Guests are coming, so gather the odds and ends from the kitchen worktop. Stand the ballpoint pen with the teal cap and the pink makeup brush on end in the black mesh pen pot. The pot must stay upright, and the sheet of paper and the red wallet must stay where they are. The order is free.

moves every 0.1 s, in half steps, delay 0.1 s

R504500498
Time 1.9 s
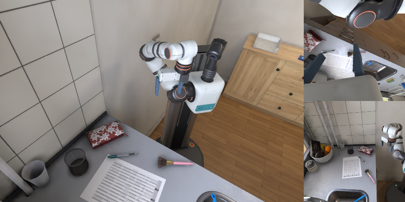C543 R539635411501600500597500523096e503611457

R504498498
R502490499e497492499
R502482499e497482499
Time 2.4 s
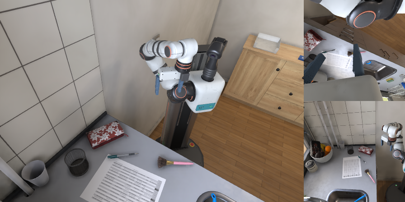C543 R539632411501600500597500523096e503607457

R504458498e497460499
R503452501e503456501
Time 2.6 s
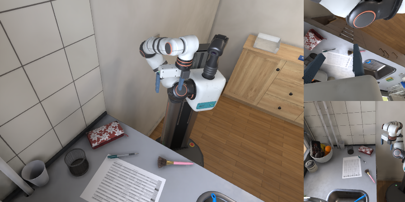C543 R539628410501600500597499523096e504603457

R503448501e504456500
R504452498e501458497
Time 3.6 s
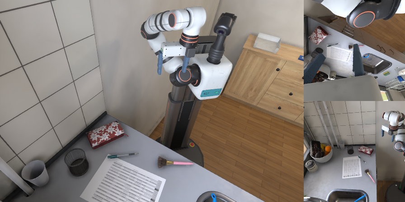C543 R539603411501600500597499523096e504579457

R504458498e496460497
R504456498e496460497
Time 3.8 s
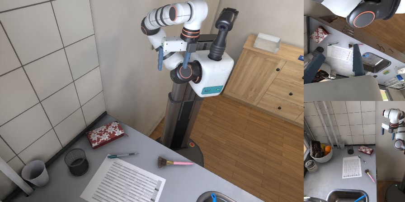C543 R539599411501600500597499523096e504574457

R504456498e497460499
R504458498e497460499
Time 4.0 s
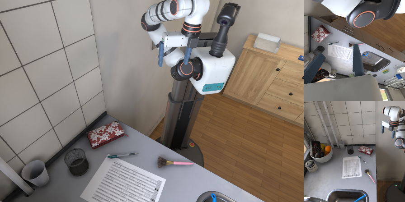C543 R539595411501600500597499523096e504572457

R504458498e496460497
R504458498e497460499
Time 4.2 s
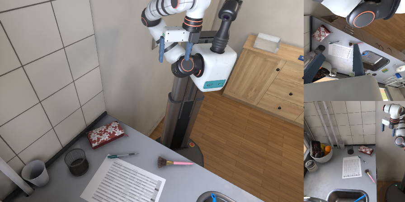C543 R539590411501600500597499523096e504567457

R502458499e496460497
R502460499e497460499
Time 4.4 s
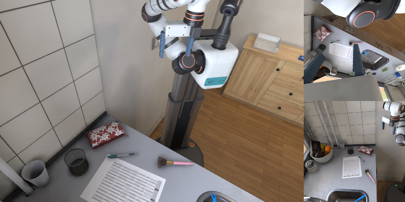C543 R539584411501600500597499523096e504560457

R504460498e497462499
R504460498e497462499
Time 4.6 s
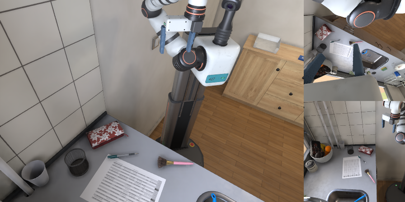C543 R539581411501600500597500523096e504558457

R504460498e497462499
R504462498e497462499
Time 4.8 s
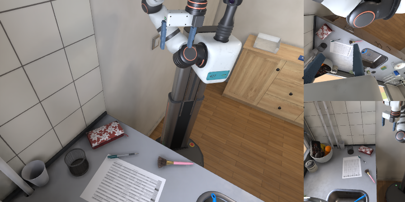C543 R539575411501600500597499523096e504551457

R504462498e496462497
R504468498e492464497
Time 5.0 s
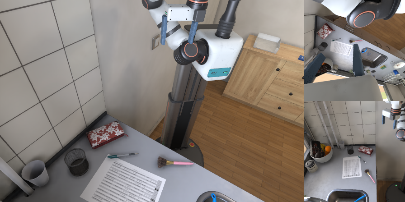C543 R539572411501600500597499523096e504549457

R504476498e489472496
R504484498e492484497
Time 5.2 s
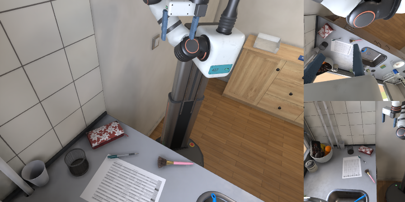C543 R539568411501600500597500523096e503543457

hold
hold
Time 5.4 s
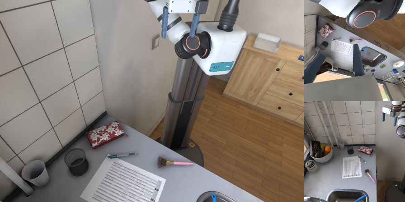C543 R539566411501600500597499523096e503543457

hold
hold
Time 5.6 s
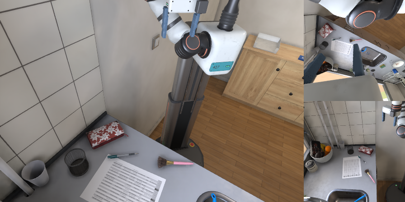C543 R539566411501600500597499523096e503543457

hold
R502498495
R495496480496504500500
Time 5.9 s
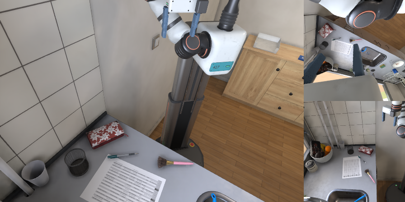C543 R539566410501600500597499523096e503543457

R486496460491508495500
R477496436486512493500
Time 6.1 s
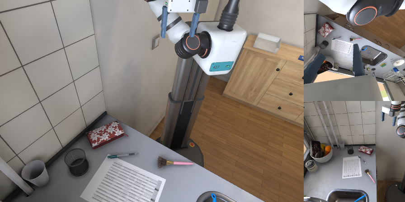C543 R537566407502600496598499520096e501543454

R466496412483518492500
R456500392482524489500
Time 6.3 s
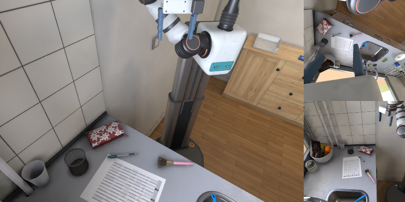C543 R533565398505599490599496514096e498545449

R446508375480532485500
R435520360481540482500
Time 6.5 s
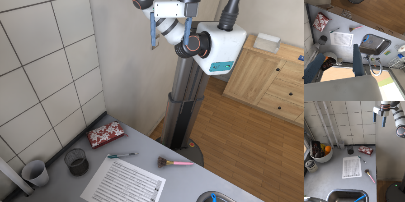C543 R527566384510598482600491503096e493548441

R423540348484548479500
R410568345488556479500
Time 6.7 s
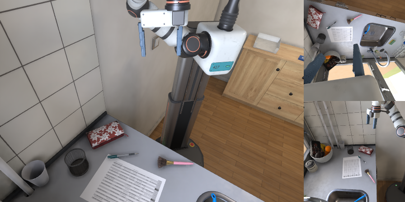C543 R518570368514596475597482487096e488555431

R399600350495562480500
R394632366501566484500
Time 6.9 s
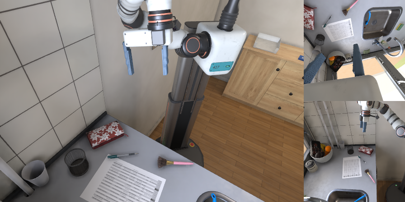C543 R510578356516594471592475471096e486559427

R393666389510570489500
R397696420519570493500
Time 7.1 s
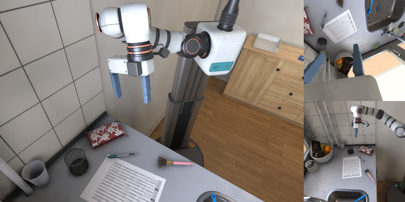C543 R498594342516594469580470449096e483570418

R405716458523566498500e507610457
R418724494529560502500e511612471
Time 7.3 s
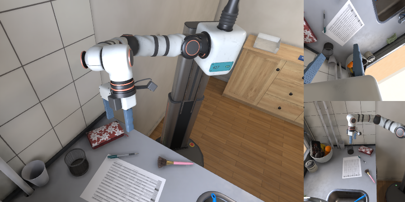C543 R484623334511596476559474424096e483587411

R433720527532554507500
R452704553534546511500
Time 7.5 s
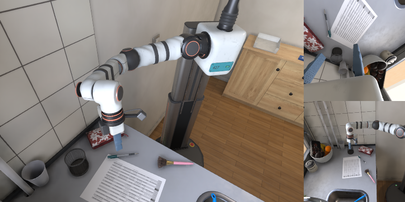C543 R476648336506599486543485411096e485598408

R469676570531538510500
R481644573528528509500
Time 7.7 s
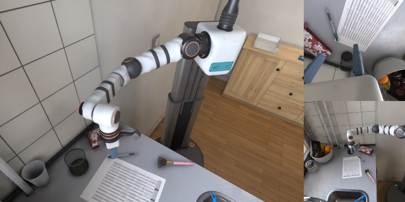C543 R473663341503600495532494406096e486603408

R488608565524520509500
R495570546517512508500
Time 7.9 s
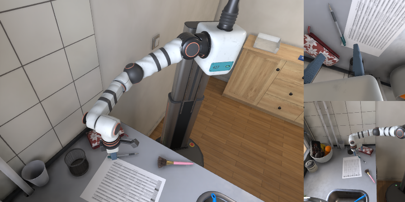C543 R471680350500600506522506403096e490612409

R499534527509506505500
hold
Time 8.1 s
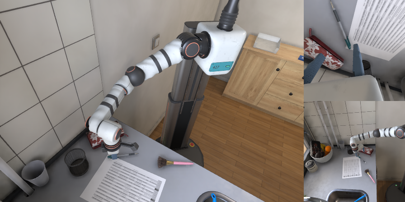C543 R471685353498599510519510402096e490614409

R502500504
R503498501
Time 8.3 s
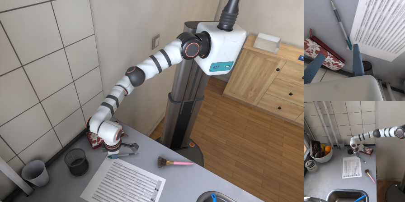C543 R471685353498599510519511402096e490614409

hold
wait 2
R504496503
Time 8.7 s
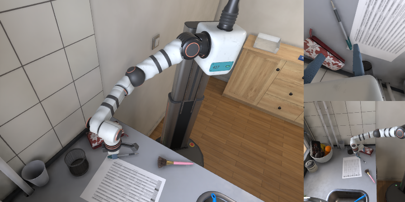C543 R471685353498599510519511402096e490614409

hold
R504498503
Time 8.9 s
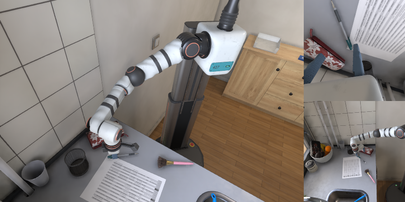C543 R471685353498599510519511402096e490614409

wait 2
R503498501500500500460
R503498501500500500460
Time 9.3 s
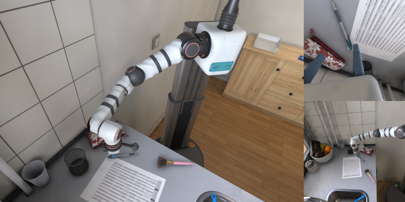C543 R471685353498599510519511402096e490614409

R504498503500500500460
R504498503500500500460
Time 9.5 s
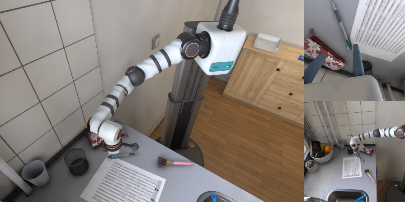C543 R471685353498599510519511402085e490614409

R503498501500500500460
R503498501500500500472
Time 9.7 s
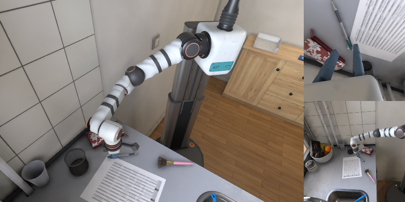C543 R471685353498599510519511402041e490614409

hold
hold
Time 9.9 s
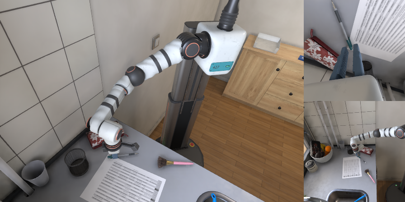C543 R471685353498599511519511402018e490614409

R501500502
R501510497
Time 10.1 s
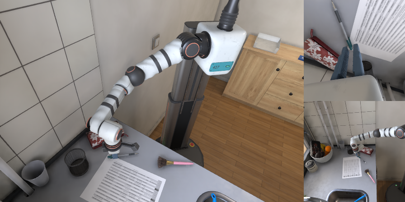C543 R471685353498599511519511402018e490614409

R500522491
R501536488500502500500
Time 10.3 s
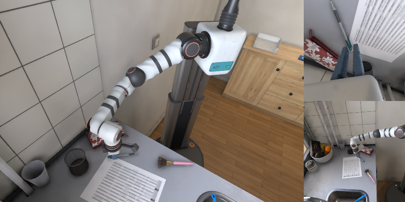C543 R471686353498599511519511402018e491615409

R503548488
R503546492
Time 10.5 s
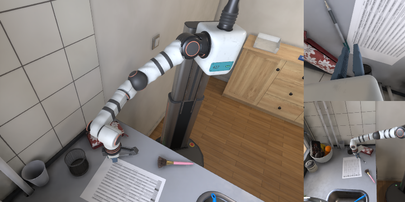C543 R471691351499599511518511402018e493617406

R504534498
R503522501
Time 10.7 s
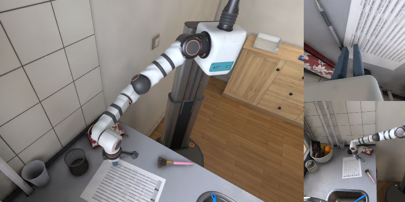C543 R471697350499599511518511402018e497620402

R501512502
R501506502
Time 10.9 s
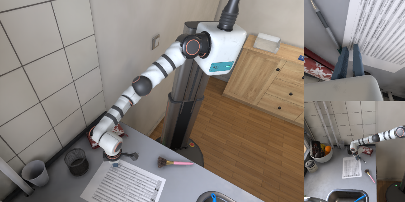C543 R471698350499599511518511402018e498620401

hold
hold
